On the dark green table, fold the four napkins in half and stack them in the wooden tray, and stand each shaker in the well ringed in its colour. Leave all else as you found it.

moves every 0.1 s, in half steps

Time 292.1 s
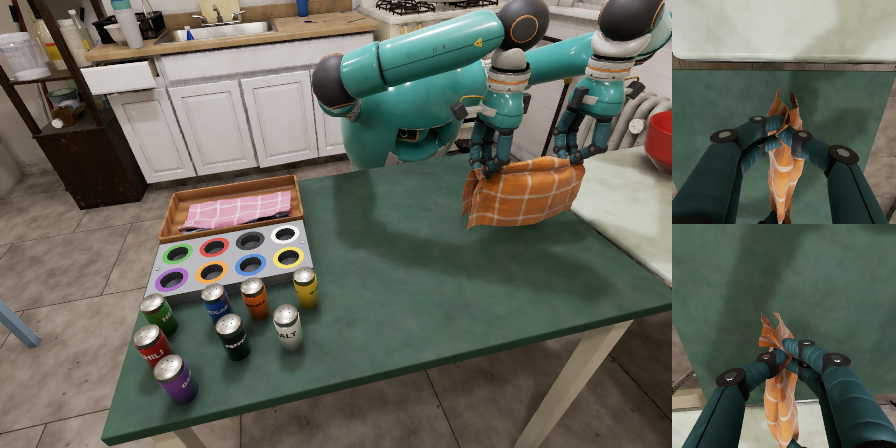C538 R558581395500600500483500599000t500495646i512505647m488505648e490545418 L599582402500600500516500401000t500503640i512493644m488492644e648546455

R470494541500496500500e458490507 L471494543500496500500m500519491
R468496544 L468494546502496501500
R464494545500496500500 L465494548502496501500
R462496546502496501500 L462496551500496500500t500481489i500518491m500519490
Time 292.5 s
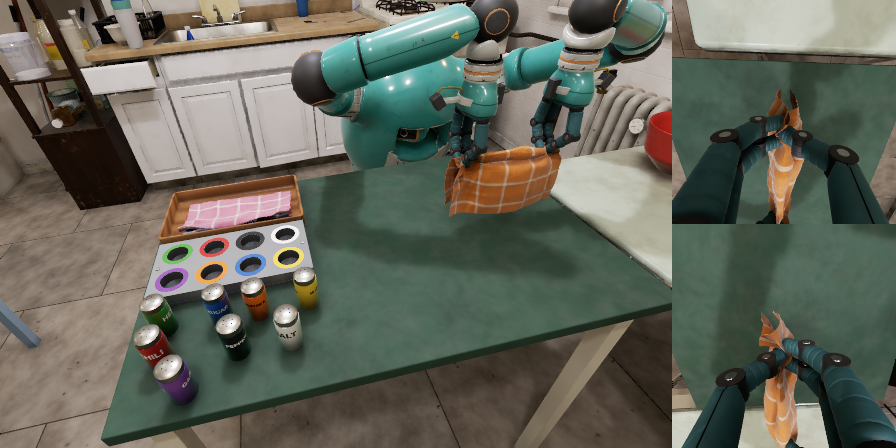C538 R551580405500600499481501598000t500495646i512505647m488505648e481544420 L593581412500600500519500402000t500503640i512493644m488493645e649544457

R459496548502496501500 L460496552500496500500
R458496549 L458496551
R456496549e452492518 L456496551i500519490e491482503
R453498548 L454496550m500520490
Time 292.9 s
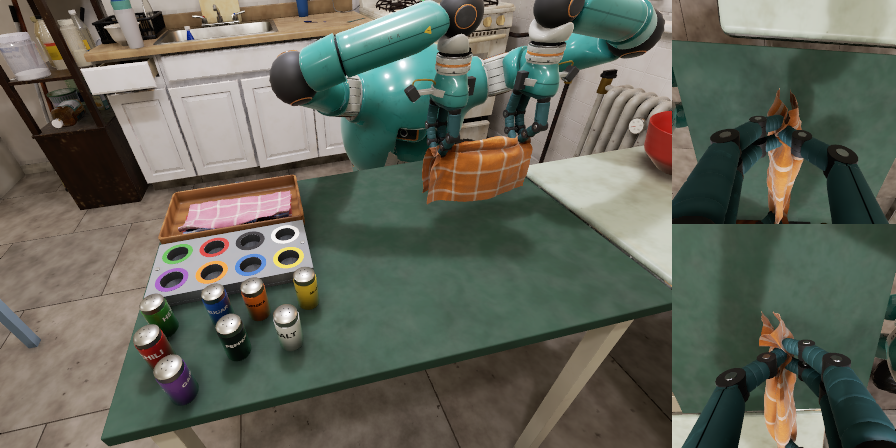C538 R541579415500600499479501598000t500495646i512505647m488505648e470543423 L583580423500600499520499402000t500503641i512493645m488493645e648541457

R453498548 L452498549t500481488
R451498545 L451498547
R453496541 L450498544
R453498539 L451498541
